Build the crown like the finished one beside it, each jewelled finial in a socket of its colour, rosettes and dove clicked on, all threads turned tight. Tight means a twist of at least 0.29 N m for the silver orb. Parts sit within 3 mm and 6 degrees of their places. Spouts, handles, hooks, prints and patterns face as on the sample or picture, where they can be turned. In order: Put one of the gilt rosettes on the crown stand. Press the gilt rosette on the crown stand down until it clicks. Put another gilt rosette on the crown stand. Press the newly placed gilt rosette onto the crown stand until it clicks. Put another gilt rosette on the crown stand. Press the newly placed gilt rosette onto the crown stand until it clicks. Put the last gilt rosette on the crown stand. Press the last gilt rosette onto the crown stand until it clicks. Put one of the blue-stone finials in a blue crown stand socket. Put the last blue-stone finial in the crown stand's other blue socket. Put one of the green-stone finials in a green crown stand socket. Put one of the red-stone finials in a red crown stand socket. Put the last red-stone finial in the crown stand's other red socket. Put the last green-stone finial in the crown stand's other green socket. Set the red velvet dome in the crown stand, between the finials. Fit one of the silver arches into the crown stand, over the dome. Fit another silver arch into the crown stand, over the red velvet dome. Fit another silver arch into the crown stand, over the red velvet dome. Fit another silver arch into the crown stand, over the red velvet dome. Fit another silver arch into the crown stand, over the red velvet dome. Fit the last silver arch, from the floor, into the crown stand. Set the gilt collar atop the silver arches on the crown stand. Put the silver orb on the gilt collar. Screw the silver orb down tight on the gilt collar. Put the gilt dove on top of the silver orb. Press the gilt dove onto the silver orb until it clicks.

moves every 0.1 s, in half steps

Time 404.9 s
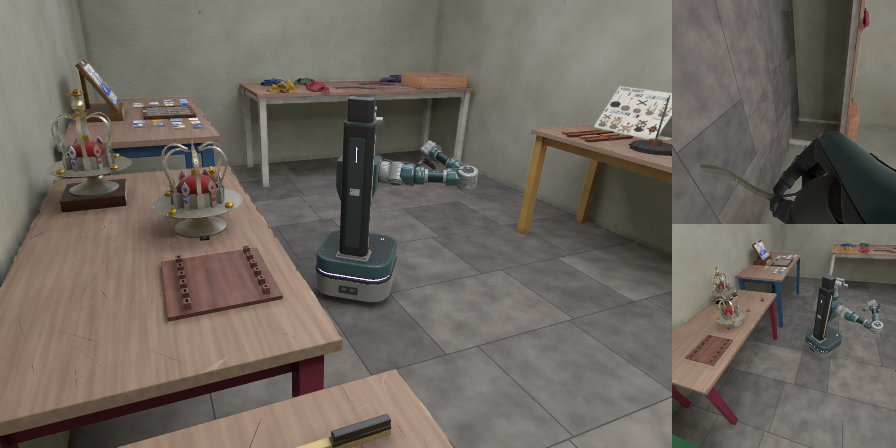C524 R644685879565567536453499588000t515539624i517554625m507545563r490543556l478541551e661667770

R494444494507480482500e494488471
R494462496505486488500e495496484
R496478498504492494500e497498488
R498490498502496498500
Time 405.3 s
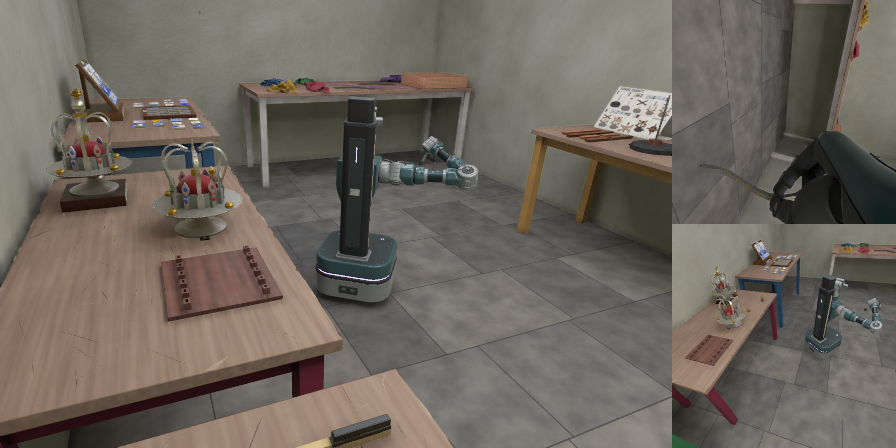C524 R643675879567559546443501582000t515539624i517554625m507545563r490543556l478541551e660665766

hold
hold
hold
hold
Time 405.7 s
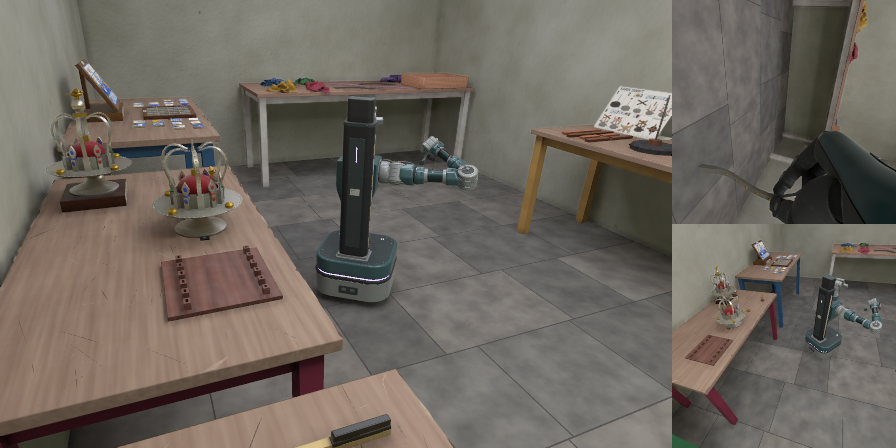C524 R643675879566558547442501582000t515539624i517554625m507545563r490543556l478541551e660665766

hold
R498496500
R498490500e498488498
R498482500e498480496
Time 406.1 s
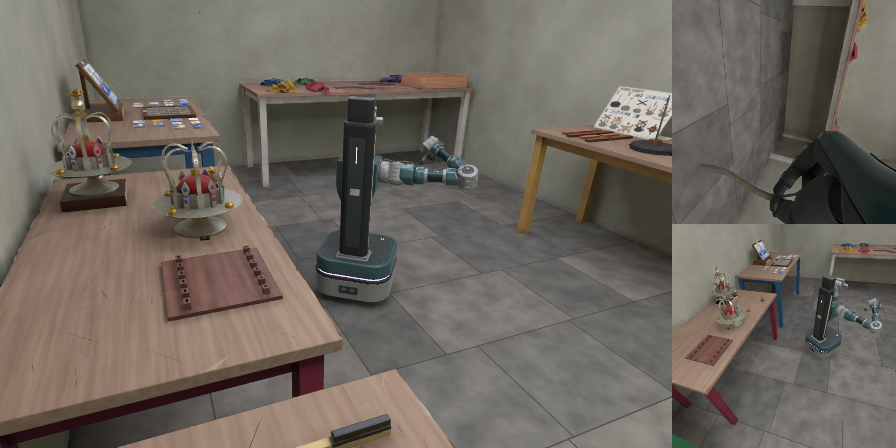C524 R643674879566558547442500582000t515539624i517554625m507545563r490543556l478541551e660665766

R498476500e498474496
R498470500e498468496
R498462500e498462496
R498458498t503508497i501490496e500462498
